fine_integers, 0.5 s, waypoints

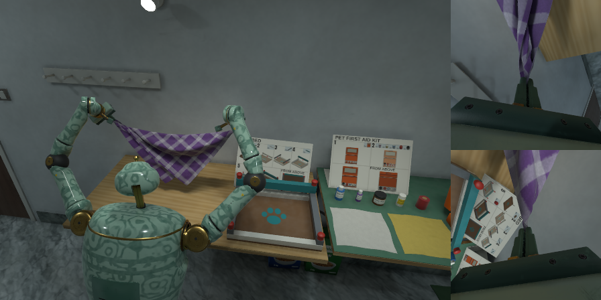R 631 -332 1231, 76 0 -65, 46 71 53, 2. L 631 325 1228, 75 0 -66, -47 70 -53, 2. Base. Camera -599 -469 1834, 85 14 -51, 16 -99 0
63143,-33215,123132,8849,21414,4006,206,63052,32527,122754,-8914,21473,-4083,190,0,0,0

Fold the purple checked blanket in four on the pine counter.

63134,-33226,123146,8840,21405,4018,0,63044,32535,122760,-8902,21479,-4067,4,-2,-1,-1
